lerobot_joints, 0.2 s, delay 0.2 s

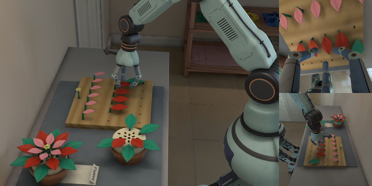R joints 31 31 97 17 43 93, 452 -243 110, 9 9 -99, -71 -69 -13, 45, tips 0 -31 147, 26 15 147, -26 15 147. Torso joints 254. Base. Camera 318 1021 976, 5 -81 -59, -100 -7 2
{"j1.pos": 30.7, "j2.pos": 31.4, "j3.pos": 97.4, "j4.pos": 17.4, "j5.pos": 42.9, "j6.pos": 92.6, "grip.pos": 32, "thumb_x.pos": 0.0, "thumb_y.pos": -30.9, "thumb_z.pos": 147.0, "index_x.pos": 26.3, "index_y.pos": 15.1, "index_z.pos": 146.7, "middle_x.pos": -26.4, "middle_y.pos": 15.4, "middle_z.pos": 147.0, "t1.pos": 254.0, "forward.pos": 0.0, "left.pos": 0.0, "turn_left.pos": 0.0}

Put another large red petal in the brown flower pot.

{"j1.pos": 33.3, "j2.pos": 34.0, "j3.pos": 94.1, "j4.pos": 16.2, "j5.pos": 39.7, "j6.pos": 124.8, "grip.pos": 32, "thumb_x.pos": 0.0, "thumb_y.pos": -31.4, "thumb_z.pos": 147.1, "index_x.pos": 26.3, "index_y.pos": 15.0, "index_z.pos": 146.8, "middle_x.pos": -26.3, "middle_y.pos": 15.4, "middle_z.pos": 147.0, "t1.pos": 254.0, "forward.pos": -0.2, "left.pos": 0.1, "turn_left.pos": 0.0}
